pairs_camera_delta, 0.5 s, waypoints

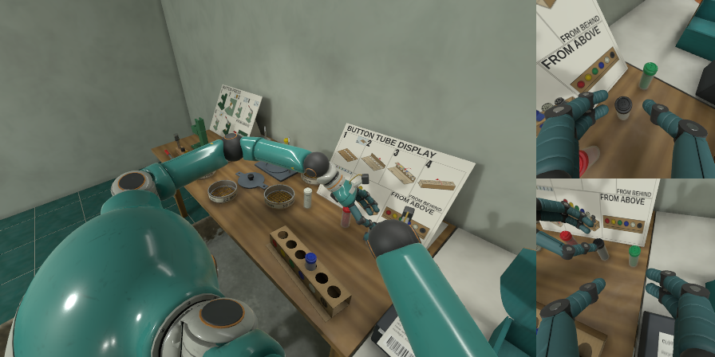R 299 166 584, 45 28 85, 81 29 -52, 55, tips 0 -37 145, 12 36 147, -12 36 147. L 308 115 735, 73 66 16, -33 56 -76, 47, tips 0 32 145, 12 -32 146, -12 -32 147. Base. Camera 646, -6 -82 -57

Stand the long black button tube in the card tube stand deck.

R: grip=+1 thumb thumb_x=+0 thumb_y=+0 thumb_z=+0 index index_x=+0 index_y=+0 index_z=+0 middle middle_x=+0 middle_y=+0 middle_z=+0 | L: position x=+8 y=+26 z=+16 rotation rx=+0.0 ry=+0.0 rz=-0.1 grip=-18 thumb thumb_x=+0 thumb_y=-9 thumb_z=+0 index index_x=+0 index_y=+8 index_z=+0 middle middle_x=+0 middle_y=+11 middle_z=+0 | base forward=+0 left=+0 turn_left=+0.0
